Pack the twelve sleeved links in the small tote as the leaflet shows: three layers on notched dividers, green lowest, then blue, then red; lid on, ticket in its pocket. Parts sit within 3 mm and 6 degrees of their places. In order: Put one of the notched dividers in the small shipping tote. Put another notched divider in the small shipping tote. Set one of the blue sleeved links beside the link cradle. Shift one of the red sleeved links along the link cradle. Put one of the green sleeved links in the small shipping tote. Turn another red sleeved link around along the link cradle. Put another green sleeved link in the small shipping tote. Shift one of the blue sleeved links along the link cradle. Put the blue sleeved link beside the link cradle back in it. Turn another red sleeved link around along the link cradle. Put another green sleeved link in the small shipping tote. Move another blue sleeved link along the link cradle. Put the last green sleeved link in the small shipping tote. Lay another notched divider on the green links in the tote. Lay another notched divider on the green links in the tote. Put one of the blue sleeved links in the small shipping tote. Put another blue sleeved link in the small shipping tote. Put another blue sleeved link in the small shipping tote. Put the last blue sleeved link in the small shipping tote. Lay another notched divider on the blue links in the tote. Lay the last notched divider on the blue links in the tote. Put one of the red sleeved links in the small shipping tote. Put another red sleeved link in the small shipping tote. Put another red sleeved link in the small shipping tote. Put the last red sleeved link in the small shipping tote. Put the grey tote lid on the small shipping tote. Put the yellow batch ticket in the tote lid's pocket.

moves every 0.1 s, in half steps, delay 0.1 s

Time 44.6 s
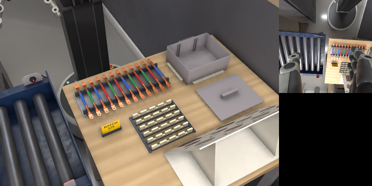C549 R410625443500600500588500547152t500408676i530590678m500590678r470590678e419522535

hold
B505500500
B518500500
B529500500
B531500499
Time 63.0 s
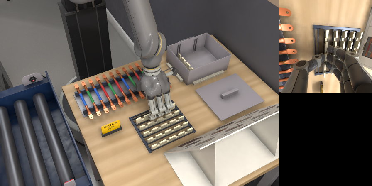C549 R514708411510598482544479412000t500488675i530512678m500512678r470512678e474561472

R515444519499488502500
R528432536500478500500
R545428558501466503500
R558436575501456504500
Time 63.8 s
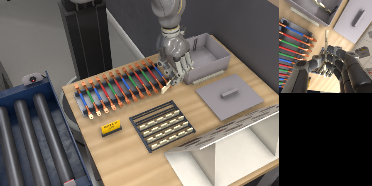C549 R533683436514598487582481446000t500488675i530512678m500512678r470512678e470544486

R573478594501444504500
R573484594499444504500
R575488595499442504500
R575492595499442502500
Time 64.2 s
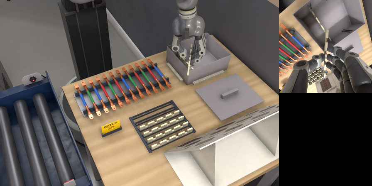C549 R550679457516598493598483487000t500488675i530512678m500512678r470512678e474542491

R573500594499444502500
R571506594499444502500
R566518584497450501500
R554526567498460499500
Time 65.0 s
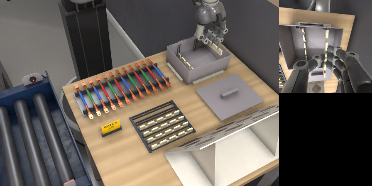C549 R572685486515599500588487545000t500488675i530512678m500512678r470512678e489550492

hold
hold
hold
hold
R499508502
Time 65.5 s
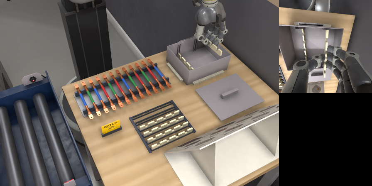C549 R572685486515599500588486545000t500488675i530512678m500512678r470512678e489550492

R499516502497498501500
R499516502
R499510504
R497508503502500501500
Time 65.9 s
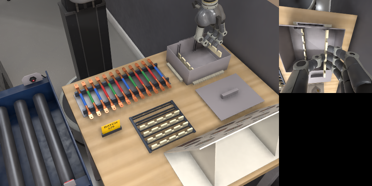C549 R572688486515599499588487546000t500488675i530512678m500512678r470512678e491551492

R497506503503500503500
R500506500507500504500
R503506499508500502500
R501508498508500502500
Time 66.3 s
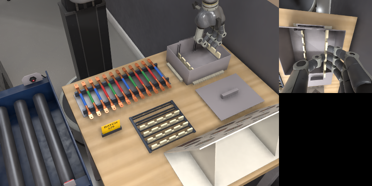C549 R572690487512599503588488545000t500488675i530512678m500512678r470512678e492553491

R501510498
R501512498
R501510496
R501506498
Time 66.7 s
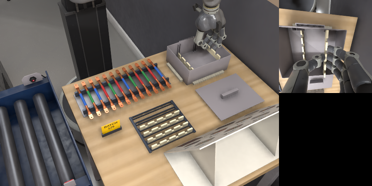C549 R572692486512599506588487545000t500488675i530512678m500512678r470512678e492556488

hold
hold
R500516500
R498532499
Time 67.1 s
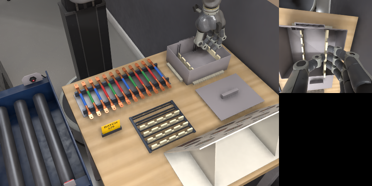C549 R572693486512599505588487545000t500488675i530512678m500512678r470512678e492556488

R498546499501500498500
R500550500501500496500
R498550499501500496500
R498544499501500496500
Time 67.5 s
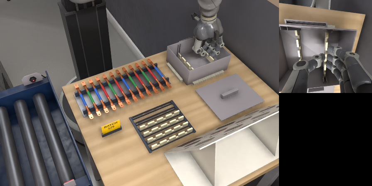C549 R572703486513599506588486545000t500488675i530512678m500512678r470512678e496562486

R500530500e504522487
R500518500
R500508500
Rt500514494i500493498m500493498r500492497
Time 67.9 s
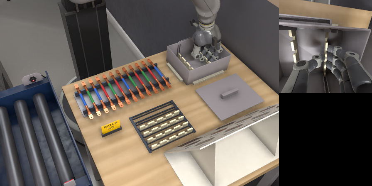C549 R572709486514599507588484545000t500488675i530512678m500512678r470512678e497567483

Rt500505498i500498499m500498499r500497499
Rt500499500i500501500m500501500r500501500
Rt500498500i500502500m500502500r500502500
Rt500497500i500503500m500503500r500503500
Rt500496500i500504500m500504500r500504500
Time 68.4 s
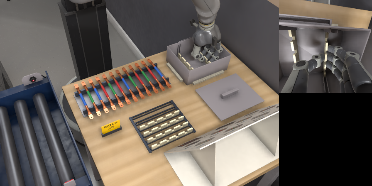C549 R572709486514599507588484545004t500487676i530514678m500514678r470513679e497567483

Rt500496500
Ri500501500m500501500
Rt500497500
hold
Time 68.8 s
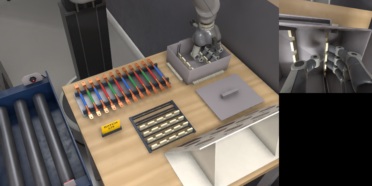C549 R572709486514599507588484545011t500482676i530517678m500517678r470517679e497567483

hold
Rm500501500
hold
Ri500501500
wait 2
R498492499
R496480499
R492466498
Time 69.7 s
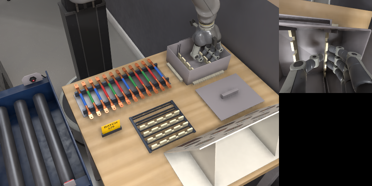C549 R572709486514599507588484545013t500481676i530517678m500517678r470517679e497566483

R489454494
R473440487499500504500
R450432478498500508500
R427432471497500510500
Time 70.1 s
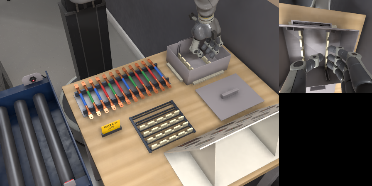C549 R569699484514599506588485545013t500481676i530517678m500517678r470517679e491559484

R411440464496500513500
R402452459493500515500
R399466456493502515500
R395484454495502517500
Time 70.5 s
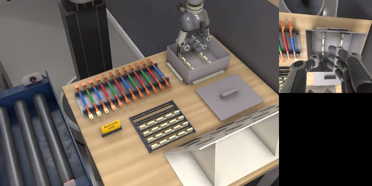C549 R550686477506600502589494546013t500481676i530517678m500517678r470517679e478546489

R396502457495500517500
R411526462493500515500
R431544472494500511500
R452562481497500510500
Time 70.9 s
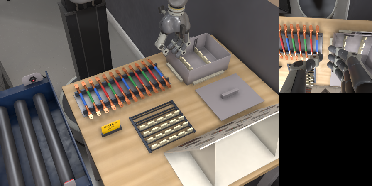C549 R529686468495600497589505545013t500481676i530517678m500517678r470517679e471541490

R469570486
R485558493499500504500
R494538498
R498518499
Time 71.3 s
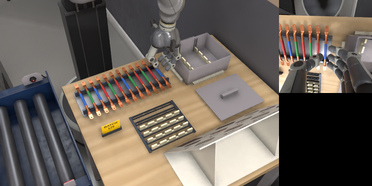C549 R521699464491599496589510545013t500481676i530517678m500517678r470517679e476548485

hold
hold
R499500502
R499502502
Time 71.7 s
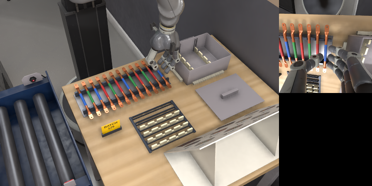C549 R521702464490599496589510545013t500481676i530517678m500517678r470517679e477549484

R497508501
R497514501
R498520499
R498520499
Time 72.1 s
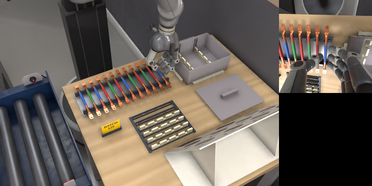C549 R520703465490599496589511545013t500481676i530517678m500517678r470517679e478550484

R498518499
R500516500498500499500
R500510500
hold
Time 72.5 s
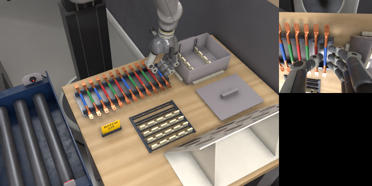C549 R520707464491599495589511545013t500481675i530517678m500517678r470517679e481553483

hold
Rt500503501i500496500m500495500r500494500
Rt500503501i500495500
Rt500504501i500495500m500495500r500494500
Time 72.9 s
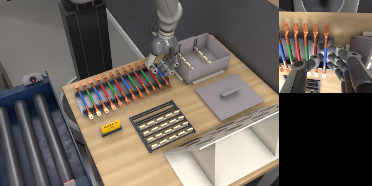C549 R520708464491599495589511545011t500483675i530517678m500517678r470517679e481553483

Rt500499500i500495500m500494500r500498499
Rt500502500i500499500m500499500r500497499
Rt500507497i500497499m500497499r500495498
Rt500514494i500495497m500495497r500492497
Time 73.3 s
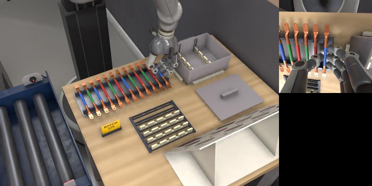C549 R520708464491599495589511545006t500483676i530513679m500512679r470513679e481553483

Rt500517492i500493496m500492496r500491496
Rt500516493
Ri500492497r500491497
Rm500492497
hold
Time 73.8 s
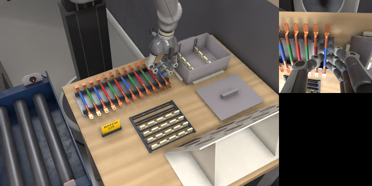C549 R520708464491599495589511545004t500485676i530513678m500512678r470512678e481553483

hold
R500492500
R498482499
R491474495500506500500
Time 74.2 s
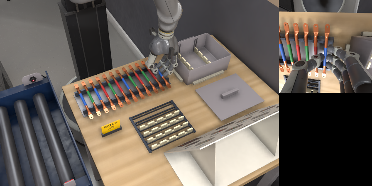C549 R520707464491599495589511545004t500485676i530513678m500512678r470512679e480552483

R480470490500514500500
R457470476500532500500e454478498
R430472463503548499500e441478494
R412474453503558499500e439478495
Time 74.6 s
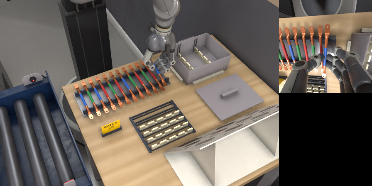C549 R515701462490599496594511533004t500485676i530513678m500512678r470512679e474548484

R403480449500566500500e440482496
R400486450500568500500
R400490450500568500500
R399494447500568500500
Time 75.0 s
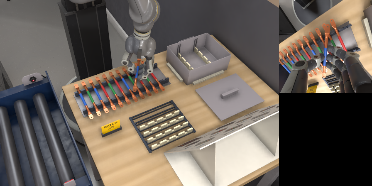C549 R494697451490600501598510485004t500485676i530513678m500512678r470512679e461544483

R399498447500568500500
R401500448500568500500
R402504450500566500500
R409512455500560500500
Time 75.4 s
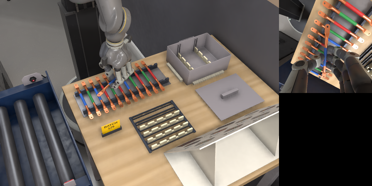C549 R472696440493600506577509437004t500485676i530513678m500512678r470512679e450544481

R422520461500552500500
R448522473499536502500
R473522487499518502500
R491512495498506499500
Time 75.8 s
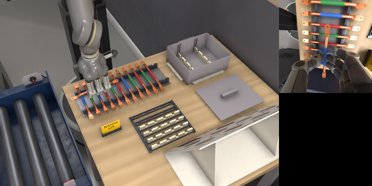C549 R455700431496600509547510412004t500485676i530513678m500512678r470512679e442548476

R498504499
hold
R500500500499500502500
hold
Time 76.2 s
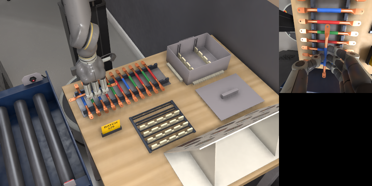C549 R454701431496600508545509411004t500485676i530513678m500512678r470512679e442549475

R500498500500500500500
hold
R500500500
R503510499502498501500
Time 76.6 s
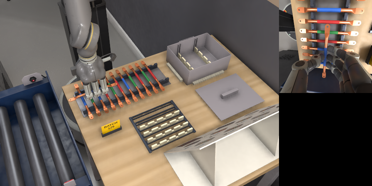C549 R454701431496600508545509411004t500485676i530513678m500512678r470512679e442549476

R503518499504496501500
R501520498
R500516500
R499508502
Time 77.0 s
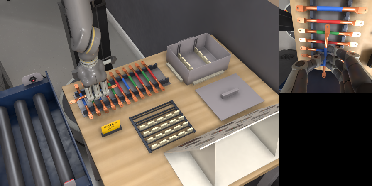C549 R454704430495599510546511412004t500485676i530513678m500512678r470512679e442551473

Rt500511495i500494498m500494497r500493497
R500502500t500504498i500498499m500498499r500498499
Rt500499500i500501500m500501500r500501500
Rt500498500i500502500m500502500r500502500
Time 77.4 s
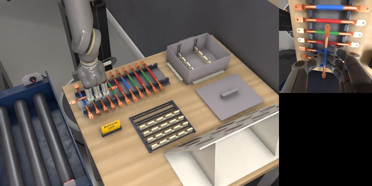C549 R454706431495599510546511412006t500484676i530514678m500513678r470512679e443552472

Rt500497500i500503500m500503500r500503500
hold
Rr500502500
Rm500501500r500503500
Rm500501500
hold
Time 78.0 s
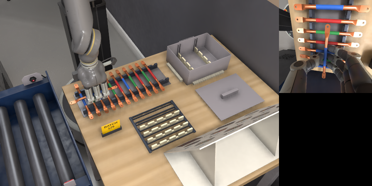C549 R454706431495599510546511412011t500481676i530516678m500516678r470516679e443552472

hold
R500490500r500500499
R500480500
R502472501
R508466502500496500500
